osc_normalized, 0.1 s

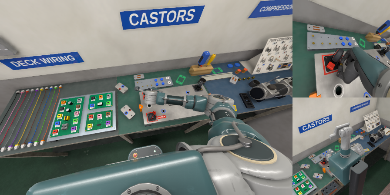R 497 -115 60, 12 13 -98, 78 -62 2, 1, tips 17 34 106, 19 57 108, 7 43 71, -10 40 64, -21 40 58. Base. Head -10 60. Camera 119 -15 718, 49 -9 -87, -17 -98 0

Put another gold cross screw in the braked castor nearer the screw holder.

[0.000, 0.001, -0.005, 0.000, 0.000, 0.000, 0.98, 0.000, 0.000, 0.000, 0.000, 0.000, 0.000, 0.000, 0.000, 0.000, 0.000, 0.000, 0.000, 0.000, 0.000, 0.000, 0.000, 0.000, 0.000, 0.000, 0.000]
